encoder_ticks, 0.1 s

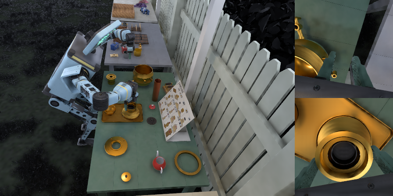R joints 143 60 -113 116 -85 79 -81, 473 -294 89, -1 1 -100, 71 71 0, 105. L joints 135 55 -80 114 102 -104 61, 467 262 220, 0 0 -100, 0 100 0, 35. Torso joints 271. Base. Camera 418 -1372 1155, 12 73 -67, 99 -8 9
3670,2726,765,3369,1083,2945,1131,105,3583,2675,1140,3347,3214,867,2743,35,271,0,0,2048

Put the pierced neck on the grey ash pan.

3669,2726,764,3369,1082,2944,1130,95,3583,2675,1140,3346,3214,867,2743,35,271,0,0,2048
